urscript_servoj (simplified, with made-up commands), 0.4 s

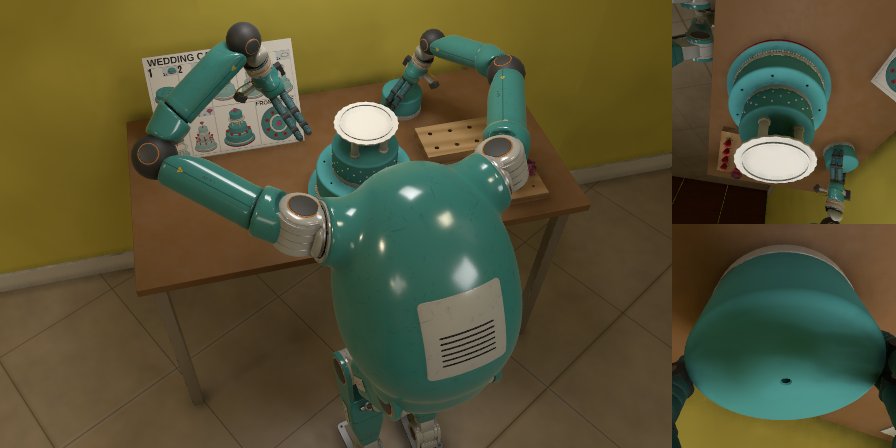R joints 107 62 -92 55 -69 55 71, 718 -318 778, 30 18 -94, -52 85 0, 116, tips 0 -67 146, 12 66 147, -12 66 147. L joints 115 77 -42 113 -59 98 80, 418 148 1084, 4 -34 -94, 99 12 0, 126, tips 0 102 126, 12 -102 129, -12 -102 128. Torso joints 371. Base. Camera -763 486 2104, 61 -24 -76, -37 -93 0
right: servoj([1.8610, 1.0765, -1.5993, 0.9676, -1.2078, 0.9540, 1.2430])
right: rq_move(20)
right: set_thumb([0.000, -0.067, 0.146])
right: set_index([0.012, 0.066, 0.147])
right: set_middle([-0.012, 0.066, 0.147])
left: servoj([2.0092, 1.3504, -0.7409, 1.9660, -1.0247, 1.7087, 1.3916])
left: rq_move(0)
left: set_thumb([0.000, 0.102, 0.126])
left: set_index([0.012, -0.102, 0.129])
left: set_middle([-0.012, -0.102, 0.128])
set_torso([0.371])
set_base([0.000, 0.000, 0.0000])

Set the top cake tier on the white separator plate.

right: servoj([1.9430, 1.1571, -1.5750, 1.0818, -1.2085, 1.0403, 1.2199])
right: rq_move(50)
right: set_thumb([0.000, -0.033, 0.149])
right: set_index([0.012, 0.038, 0.150])
right: set_middle([-0.012, 0.038, 0.150])
left: servoj([2.0082, 1.3533, -0.7394, 1.9690, -1.0232, 1.7076, 1.3919])
left: set_thumb([0.000, 0.102, 0.125])
left: set_index([0.012, -0.103, 0.129])
left: set_middle([-0.012, -0.102, 0.129])
set_base([0.000, 0.000, -0.0001])
